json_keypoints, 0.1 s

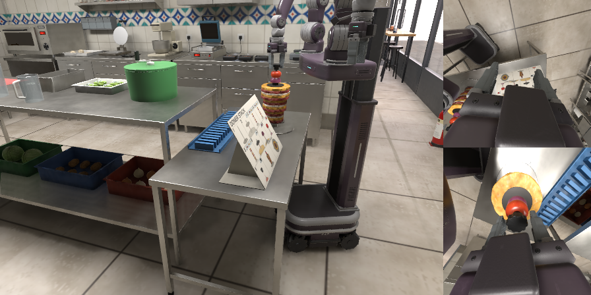R 270 -113 1058, -1 0 -100, 95 31 -1, 54. L 126 478 1167, 2 10 -100, 71 70 8, 77. Base. Camera 651 1520 1328, -4 -91 -41, -100 5 -3
{"right": {"points": [270.6, -112.8, 1177.5, 234.8, -124.1, 1057.7, 304.8, -101.5, 1057.3]}, "left": {"points": [123.1, 466.3, 1286.2, 160.1, 512.1, 1170.8, 91.4, 443.7, 1162.7]}, "base": [0.0, 0.0, 0.000]}

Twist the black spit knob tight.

{"right": {"points": [270.6, -111.5, 1177.2, 249.4, -132.3, 1057.4, 290.3, -91.7, 1057.0]}, "left": {"points": [123.1, 466.5, 1286.2, 160.0, 512.1, 1170.8, 91.3, 443.8, 1162.7]}}
